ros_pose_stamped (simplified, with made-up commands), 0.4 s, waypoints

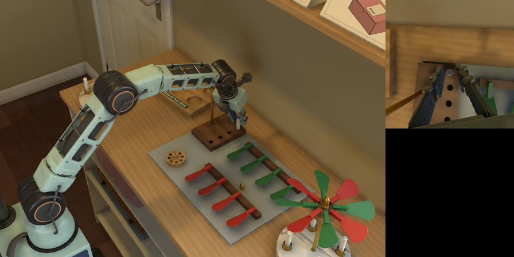R 737 26 935, 39 14 -91, 33 -94 0, 28. Base. Camera -91 -937 2019, 41 62 -67, 83 -56 -2
pose: {position: {x: 0.7374, y: 0.0261, z: 0.9355}, orientation: {x: -0.963, y: -0.166, z: -0.208, w: 0.035}}
gripper: {position: 0.0276}
base: {forward: 0.0000, left: 0.0000, turn_left: 0.000}

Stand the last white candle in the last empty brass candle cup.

pose: {position: {x: 0.7374, y: 0.0262, z: 0.9356}, orientation: {x: -0.963, y: -0.166, z: -0.207, w: 0.035}}
gripper: {position: 0.0000}
base: {forward: -0.0001, left: 0.0000, turn_left: 0.000}
